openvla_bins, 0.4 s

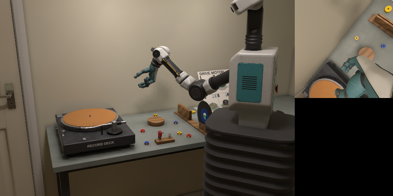R -52 -101 1883, -88 48 -2, 35 67 65, 54, tips 15 12 125, 24 81 126, 7 81 126, -10 40 66, -21 39 59. Base. Camera 716, -1 -96 -29

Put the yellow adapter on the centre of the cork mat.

180 80 161 169 106 107 142 128 128 128 128 128 128 128 128 128 128 128 128 128 128 128 128 128 128
